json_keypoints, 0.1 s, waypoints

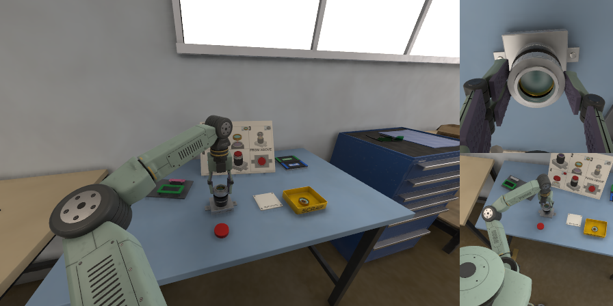R 734 -37 95, 0 0 -100, -5 100 0, 56. Base. Camera 247 -12 475, 90 -11 -42, -13 -99 0
{"arm": {"points": [733.9, -36.6, 215.2, 735.8, -74.8, 95.3, 732.0, 1.4, 95.2]}, "base": [0.0, 0.0, 0.000]}

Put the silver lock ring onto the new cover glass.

{"arm": {"points": [734.4, -36.9, 215.0, 721.2, -67.7, 95.0, 747.5, -6.3, 94.9]}}
